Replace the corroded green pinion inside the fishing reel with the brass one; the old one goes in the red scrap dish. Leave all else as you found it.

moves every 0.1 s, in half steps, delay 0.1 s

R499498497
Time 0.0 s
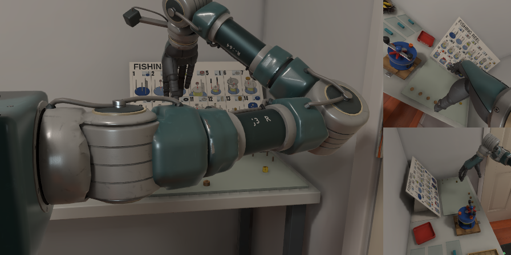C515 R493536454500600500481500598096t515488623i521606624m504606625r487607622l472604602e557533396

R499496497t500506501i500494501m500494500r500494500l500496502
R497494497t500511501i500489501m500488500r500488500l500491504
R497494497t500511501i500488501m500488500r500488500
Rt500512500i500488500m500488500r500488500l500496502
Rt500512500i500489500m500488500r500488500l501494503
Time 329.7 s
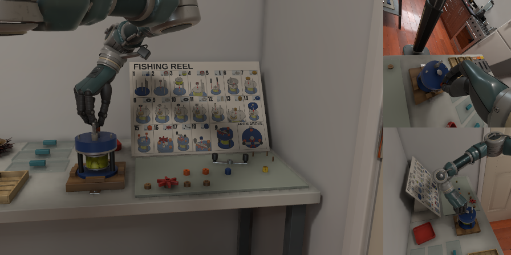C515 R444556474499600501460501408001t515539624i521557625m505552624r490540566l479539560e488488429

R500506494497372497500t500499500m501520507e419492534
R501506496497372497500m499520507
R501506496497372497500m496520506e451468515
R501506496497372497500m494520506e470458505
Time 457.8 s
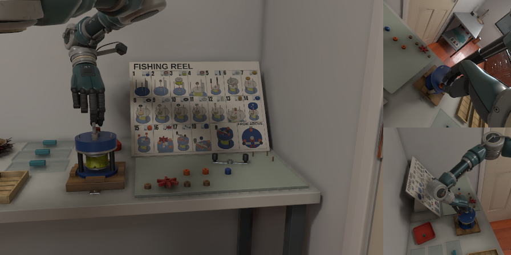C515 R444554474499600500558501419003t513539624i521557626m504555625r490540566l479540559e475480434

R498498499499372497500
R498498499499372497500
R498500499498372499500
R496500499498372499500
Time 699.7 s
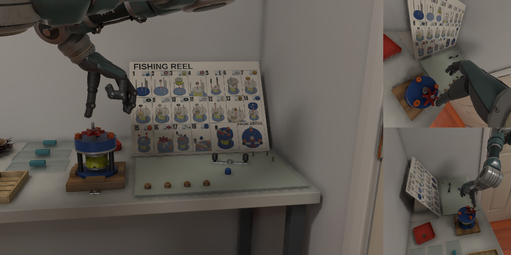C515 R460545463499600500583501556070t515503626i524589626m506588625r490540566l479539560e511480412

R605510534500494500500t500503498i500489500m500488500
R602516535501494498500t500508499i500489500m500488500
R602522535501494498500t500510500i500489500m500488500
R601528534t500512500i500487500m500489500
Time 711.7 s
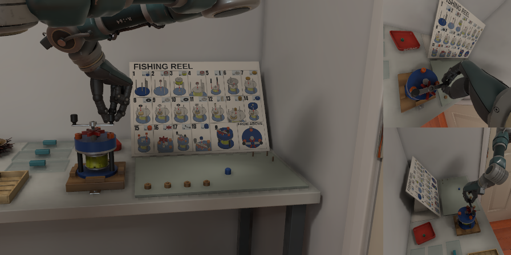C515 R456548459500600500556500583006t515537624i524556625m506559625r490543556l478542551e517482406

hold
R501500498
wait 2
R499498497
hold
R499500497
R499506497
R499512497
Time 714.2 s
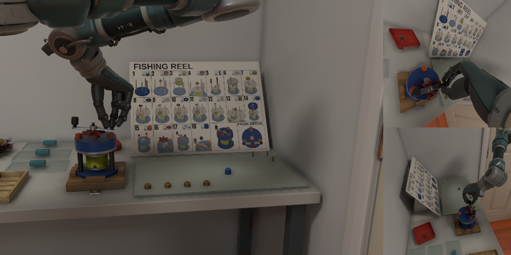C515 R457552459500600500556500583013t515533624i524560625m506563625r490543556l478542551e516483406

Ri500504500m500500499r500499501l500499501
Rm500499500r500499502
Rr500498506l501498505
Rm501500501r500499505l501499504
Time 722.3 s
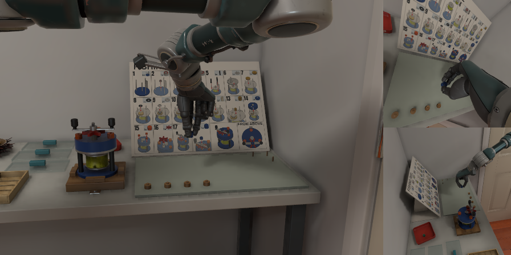C515 R498555466500600500529499596009t514534624i524558626m506558626r490542558l478541553e533488372

R404432481499472502500t501506498i499497499l501500499
R400438481499472502500
R396446480500474500500
R392460480498474499500l500500501
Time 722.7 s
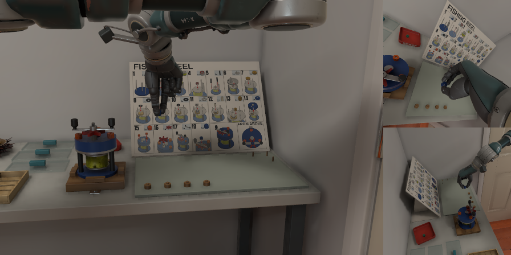C515 R479542463500600501510499600009t515534624i523558626m507558626r490543558l479541552e532487378

R388474479498474499500r499500501
R386488478500476500500t500507498
R391502477500480500500e468470563
R414528483500486500500
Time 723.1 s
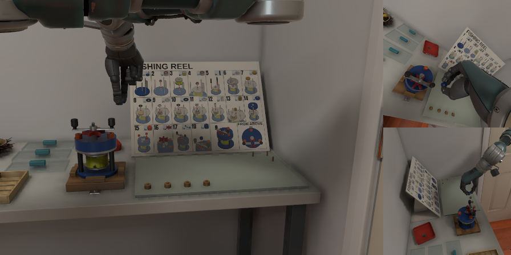C515 R456537459500600500492500600009t515534624i523558626m507558626r490542558l478541553e527484391

R446546489
R475542492499498502500
hold
R499500497
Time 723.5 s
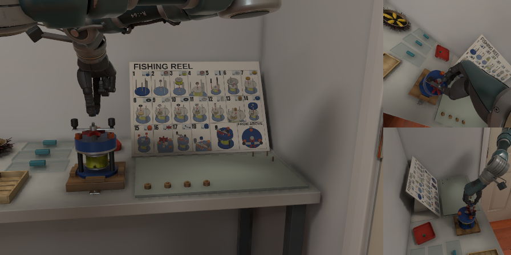C515 R446545458500600500487500599009t514534624i523558626m507558626r490542559l478541553e523483396

hold
hold
hold
hold
hold
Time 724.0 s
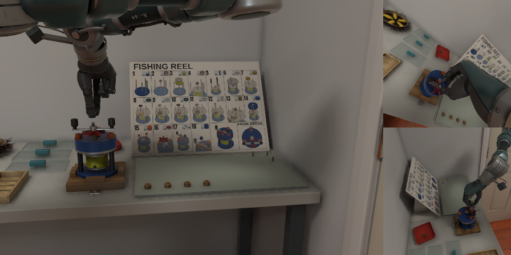C515 R447545458500600500488500599009t514534624i523558626m507558626r490542559l478541553e523483396

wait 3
R499506497
R499514497
R498514499
R496506499
R497502497
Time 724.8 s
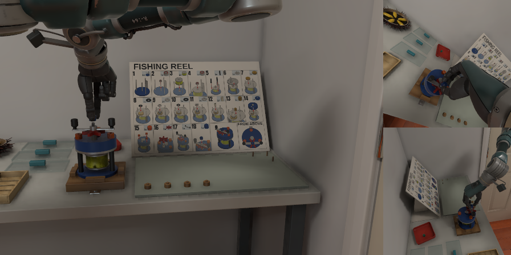C515 R447547458500600500488500599009t514534624i523558626m507558626r490542559l478541553e523484397

hold
hold
R499500497
R501500498
hold
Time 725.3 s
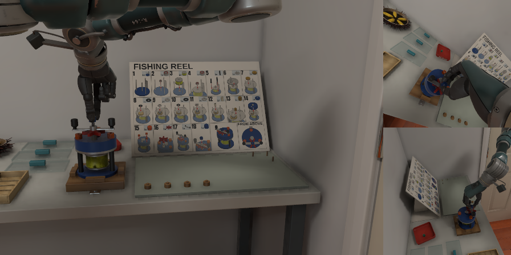C515 R447547458500600500488500599009t514534624i523558626m507558626r490542559l478541553e523484397

R498500499
hold
R496502500
hold
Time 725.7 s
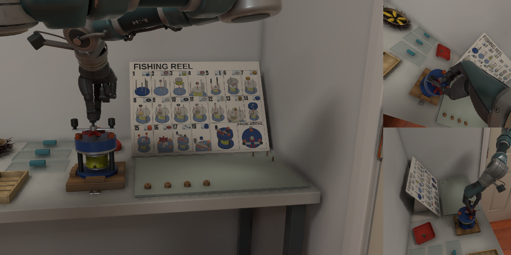C515 R447548458500600500488500599009t514534624i523558626m507558626r490542559l478541553e523484397

R495500496
R496500494
R498500495
R500502496i500496498m500497499r500500499l500500499
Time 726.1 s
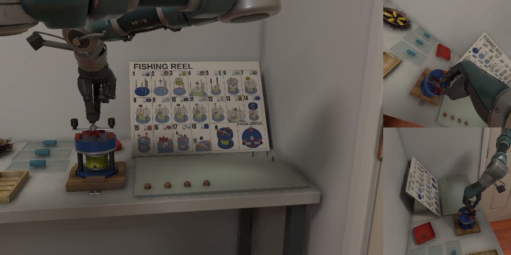C515 R446548458500600500488500599009t514534624i523558626m507558626r490542559l478541553e523484397

hold
R499502497t501508498
R498502499
R498504499
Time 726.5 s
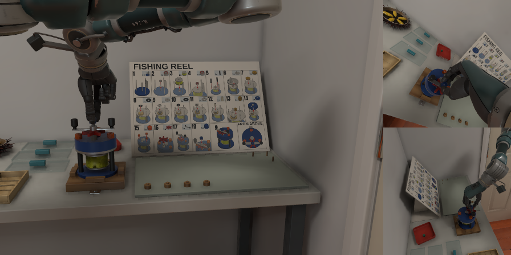C515 R447548458500600500488500599009t514534624i524558625m507558626r490542558l478541552e523484397

hold
hold
hold
hold
hold
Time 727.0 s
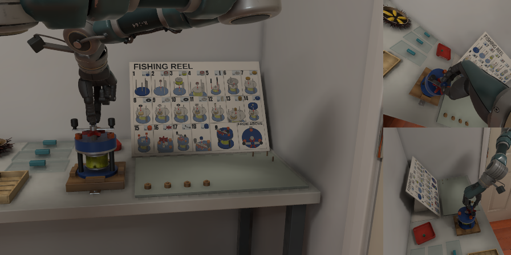C515 R447549458500600500488500599009t514534624i524558625m507558626r490542558l478541552e523484397

hold
hold
R497502497
R497504497
R497504497
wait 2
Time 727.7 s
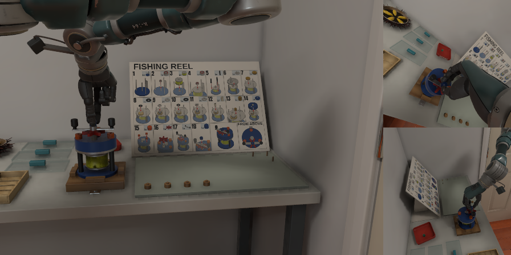C515 R447550458500600500488500599009t514534624i524558625m507558626r490542558l478541552e523485397

Rt502506499i499497500
Rt501502500i500499500m500499500
Rt500499500i500501500m500501500
Rm500502500
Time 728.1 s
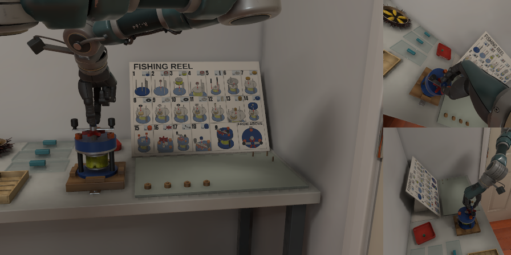C515 R447550458500600500488500599010t514533625i524558626m507558626r490542558l478541552e523485397

Rt500498500i500502500m500502500
Rt500498500i500503500m500503500
Rt500495500i500505500m500506500r500499501l500500501
Rt500497500i500505500r500500502l501498503
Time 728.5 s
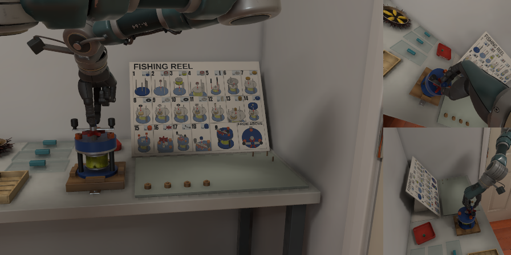C515 R446550458500600500488500599015t514531625i524561625m507561626r490542558l478541552e523485397

Rt501498500r501497504l500499503
Rm500501499r501497504
Ri499501500r500498503l500500502
Rr500501504l501499504
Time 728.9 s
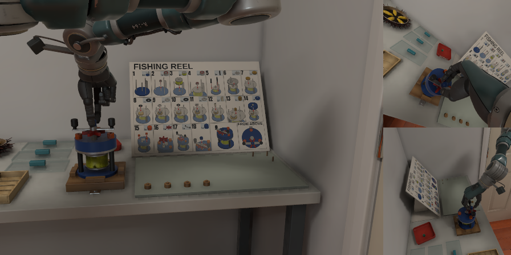C515 R446550458500600500488500599022t515528625i524565625m507566625r491539562l478540556e523485397

hold
Rr500500502
R499496497r500500501
R498480499
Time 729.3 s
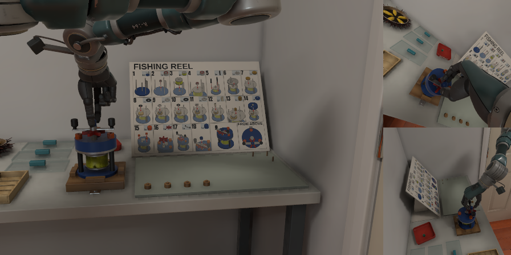C515 R446550458500600500488500599023t515528625i523566625m507566625r490540566l479539559e523485397

R497466503
R495472517
R495488528
R495498524
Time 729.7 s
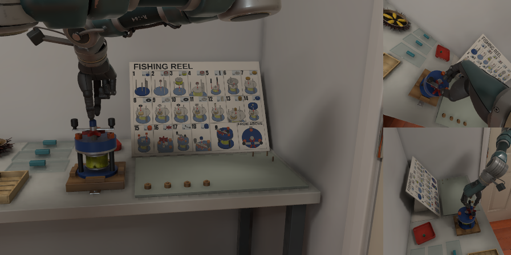C515 R446545460500600500488500599023t515528625i523566625m507566625r491540566l479539559e522483398

hold
R499498497
hold
R499498497
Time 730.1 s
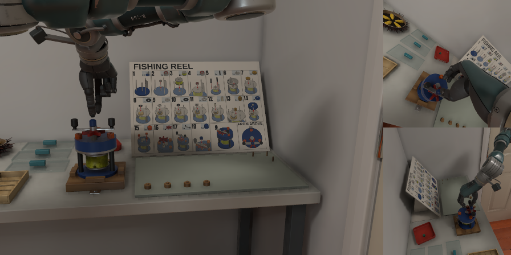C515 R446545463500600500488500599023t515528625i523566625m507566625r491540566l479539559e522483399

hold
hold
hold
hold
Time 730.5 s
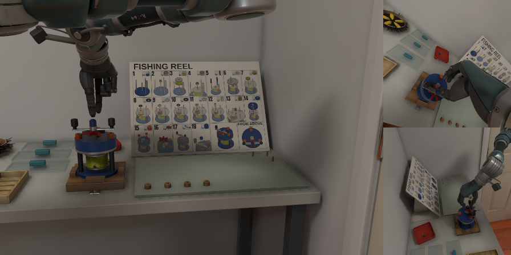C515 R446545463500600500488500599023t515528625i523566625m507566625r491540566l479539559e522483399

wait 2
R497504497
R497510497
R497512497
R498512499
R499514497
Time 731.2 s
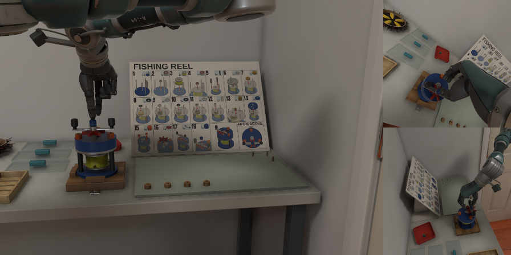C515 R446546463500600500488500599023t515528625i523566625m507566625r491540566l479539559e522484399

R499520497
R501524498
R501528498t501501500
R501532498e500506500
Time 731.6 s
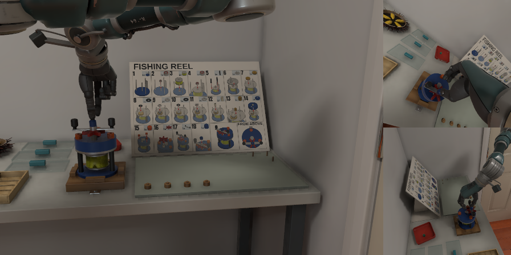C515 R446547463499600500487500599023t514528624i523566625m507566625r491540566l479539559e521484400

R501536498e497504503
R500538500
Rt503500501
R502536501
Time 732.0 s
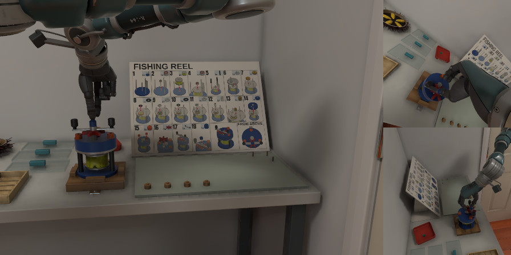C515 R445547462499600500487500599022t513529623i523566625m507566625r491540566l479539559e521483400

hold
Rt504500501
hold
Rt505499502
hold
Rt505500502
R503534499t506500501
